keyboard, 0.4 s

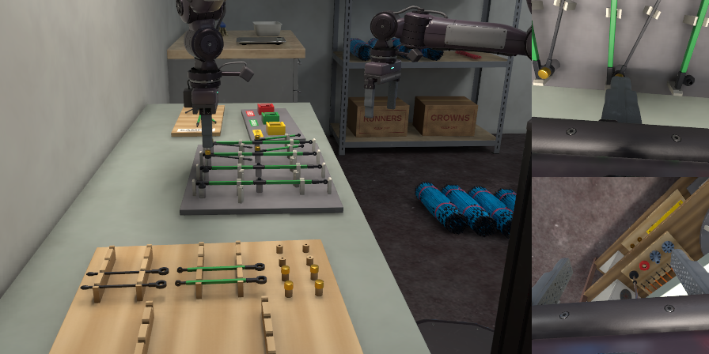R 295 331 1404, 0 100 0, -63 0 -78, 110. L -126 341 1143, 0 100 0, 3 0 -100, 0. Base. Camera 412, 0 35 94, 100 0 0

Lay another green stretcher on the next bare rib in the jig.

L> d7 r10 s48 z18
